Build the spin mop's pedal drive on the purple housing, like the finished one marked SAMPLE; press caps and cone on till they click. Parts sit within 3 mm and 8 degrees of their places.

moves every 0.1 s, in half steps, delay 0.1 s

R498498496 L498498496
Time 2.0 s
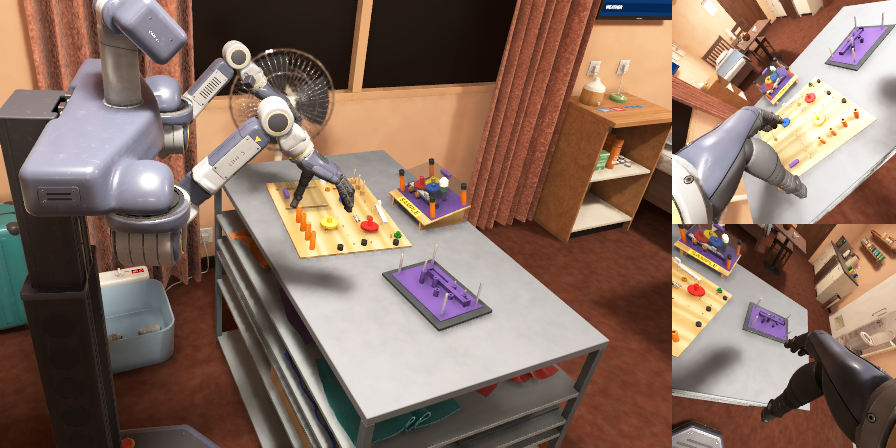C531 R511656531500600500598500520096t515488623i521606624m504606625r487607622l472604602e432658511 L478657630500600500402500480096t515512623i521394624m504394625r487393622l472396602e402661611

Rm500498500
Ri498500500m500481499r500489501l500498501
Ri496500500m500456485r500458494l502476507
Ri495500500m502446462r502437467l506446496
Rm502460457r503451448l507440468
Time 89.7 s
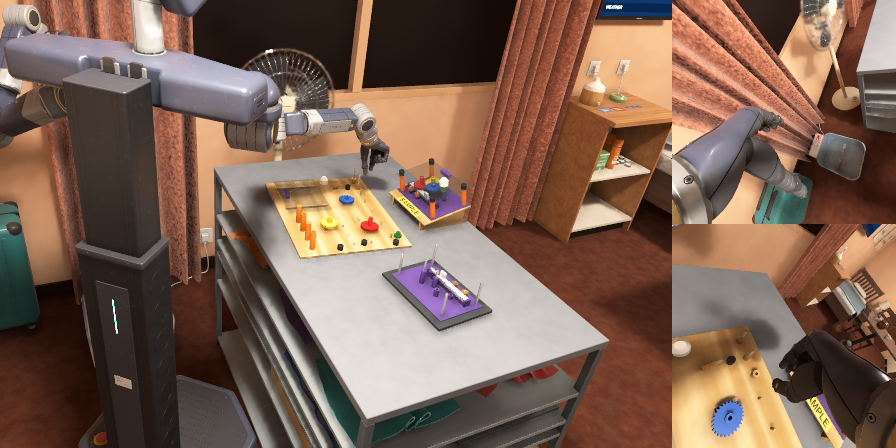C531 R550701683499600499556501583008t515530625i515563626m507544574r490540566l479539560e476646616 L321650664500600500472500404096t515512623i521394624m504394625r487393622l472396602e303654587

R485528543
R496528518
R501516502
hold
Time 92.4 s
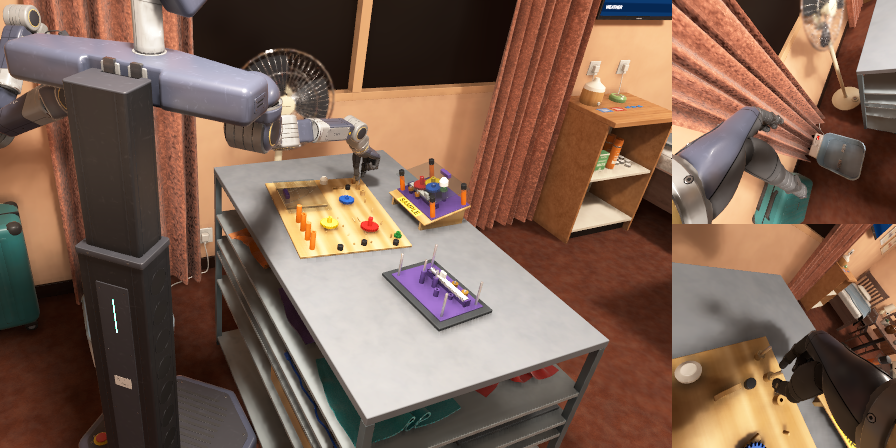C531 R547716692500600500556500583008t515530625i515563626m507544574r490540566l479539560e483651613 L321650664500600500472500404096t515512623i521394624m504394625r487393622l472396602e303654587

hold
hold
Rt500505500i500494500
Rt500506500
Rt500506500i501493500
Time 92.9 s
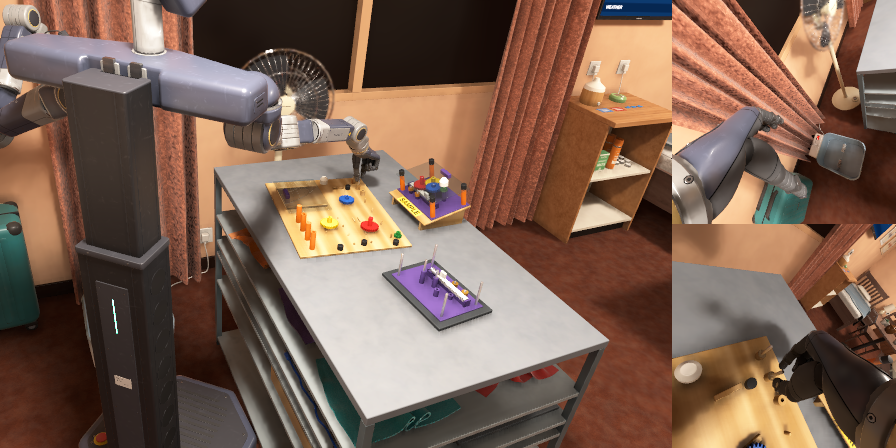C531 R547716692500600500556500583003t515534625i516559626m507544574r490540566l479539560e483651613 L321650664500600500472500404096t515512623i521394624m504394625r487393622l472396602e303654587

Rt500505500i501493500
Rt500505500i501493500
Rt500503500
Rt501505498i501493498r500500499
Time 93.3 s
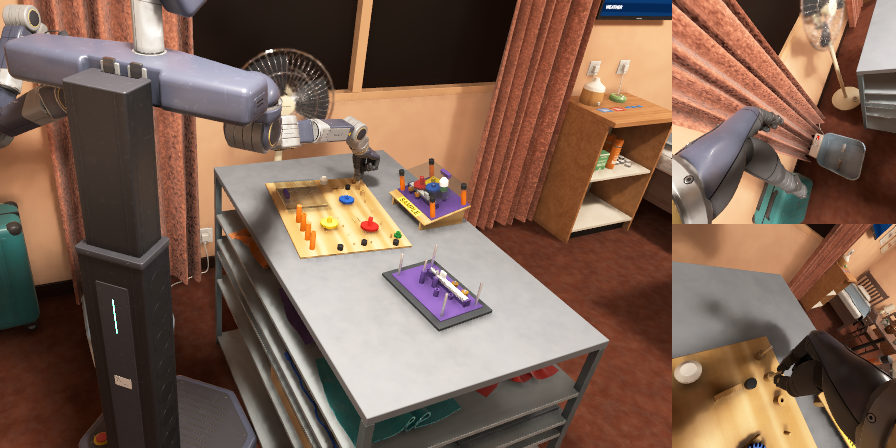C531 R547716692500600500556500583000t515536625i516554626m507544574r490540566l479539560e483651613 L321650664500600500472500404096t515512623i521394624m504394625r487393622l472396602e303654587

Rt501508497i501494498m500500497r500500497l500500497
hold
Rt501507498m500500497r500500497
Rm500500497r500500497l500500498
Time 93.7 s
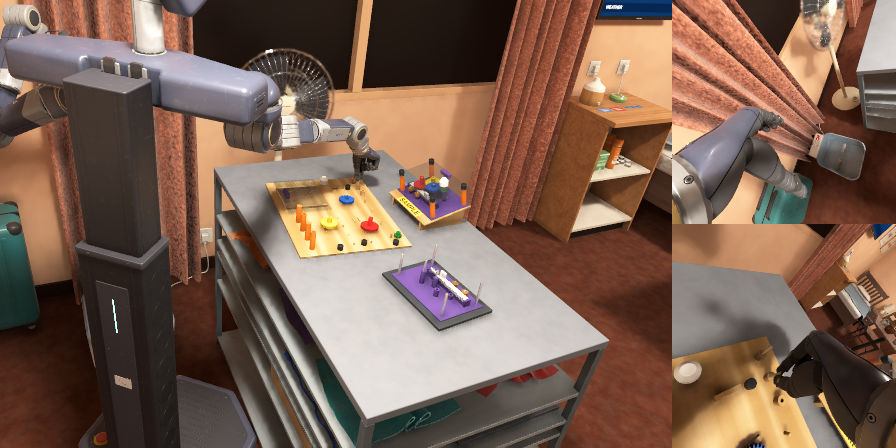C531 R547716692500600500556500583000t515536625i517552626m507544571r490540563l479539557e483651613 L321650664500600500472500404096t515512623i521394624m504394625r487393622l472396602e303654587

hold
Rm500500497r500501498l500501498
R501494494
R501468494
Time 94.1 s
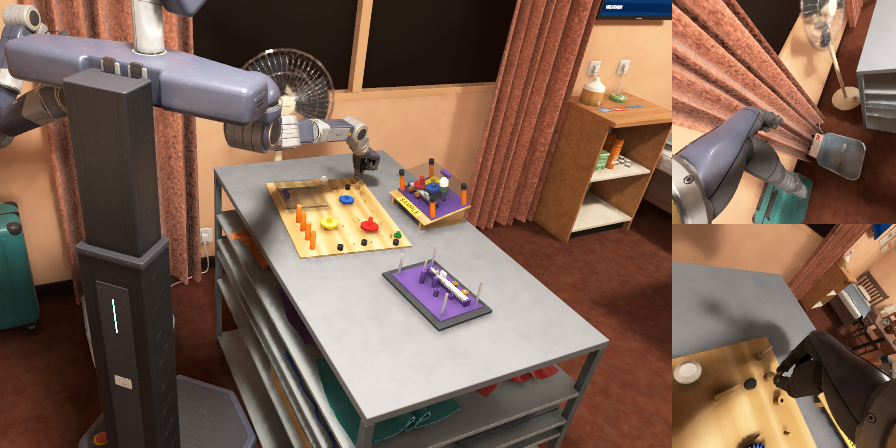C531 R547716692500600500556500583000t515536625i517552626m507544567r490541560l478540554e483651613 L321650664500600500472500404096t515512623i521394624m504394625r487393622l472396602e303654587

R502440489m500500499r500501498l500500499e478476514
R509436458500506500500t501507498i500498499
R522454425500512500500t500506499i500498499r500500499
R531476403500516500500m500500501r500500501l501500501
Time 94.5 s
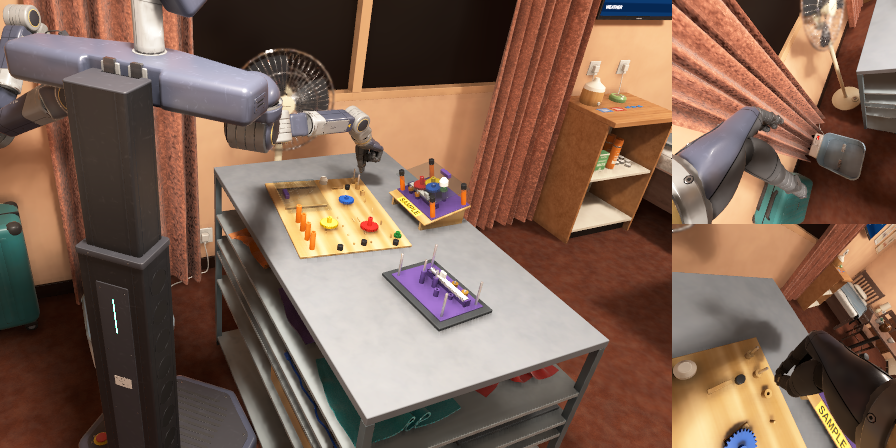C531 R550704681501600501560499580000t514538625i517548625m507544567r490541559l478540554e474649615 L320650664500600500472500404096t515512623i521394624m504394625r487393622l472396602e303654587

R535490395498518501500i500498500m500500502r500500502e470512497
R538496393498518501500t501505499i500501500m500500503r500499503l501500502e479510495
R538498393498518501500t501505499i500499500m500500504r500499503l500499503e488512494
R535498392498518501500t501508498i501494498m500500501r500500501l500500501e495514494
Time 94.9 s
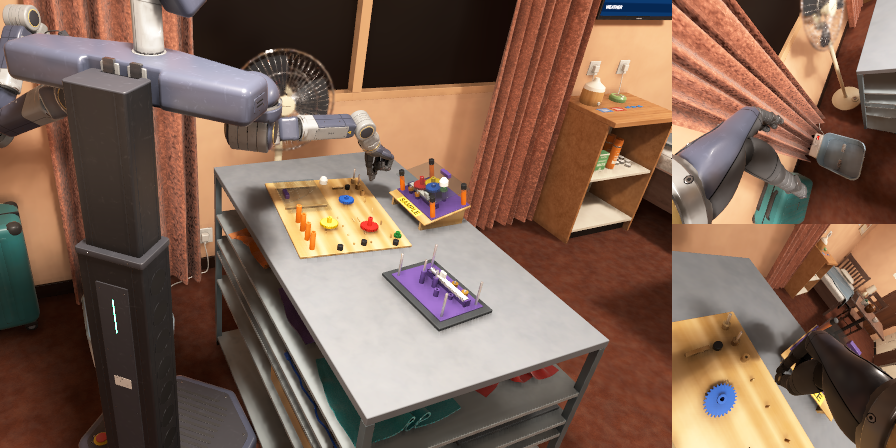C531 R557703662500600500569500572000t514540625i517552626m507544570r490541562l479540556e469651614 L321650664500600500472500404096t515512623i521394624m504394625r487393622l472396602e303654587

R535496392498518501500t501506498i501494498m500500499r500501499e501514494
R535496392500518500500l500500499e506512495
R535496392500518500500l500500499e512508496
R535496392498518501500i501495499m500500499
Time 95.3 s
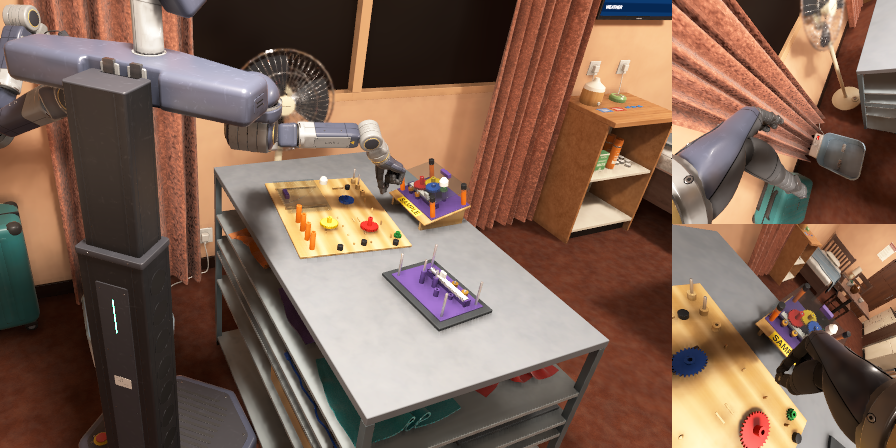C531 R564702639500600501579499562000t514541624i517551625m507544569r490542561l479540556e469654613 L321650664500600500472500404096t515512623i521394624m504394625r487393622l472396602e303654587

R536496394498518501500
R535496395500518500500
R535496395500518500500t501505499i500496499e534506495
R536496394500518500500t501503499i500498499m500500501e541502495
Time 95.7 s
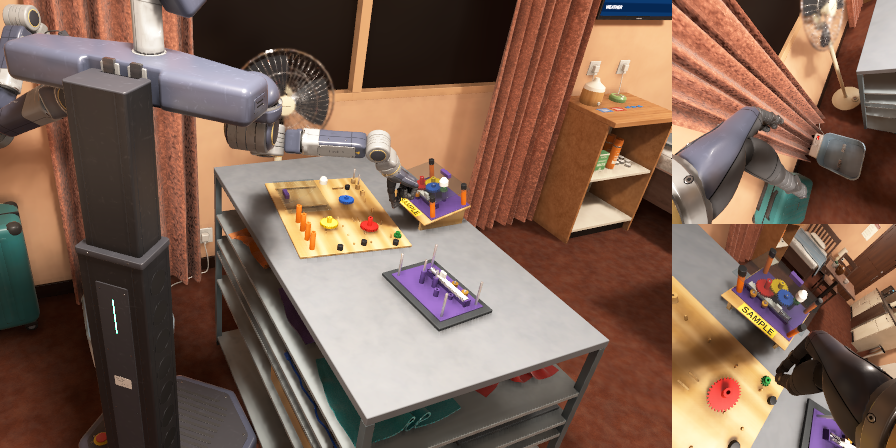C531 R572701616500600500586500551000t514540625i517550625m507544568r490542561l478540555e475656611 L321650664500600500472500404096t515512623i521394624m504394625r487393622l472396602e303654587

R535496395500518500500t501504498r499499501l500500501e545500494
R533496394500518500500t501505498i501496499r499500500
R533496394500518500500i501496499l501500500
R535496392500518500500m500500499r500500499l501500499
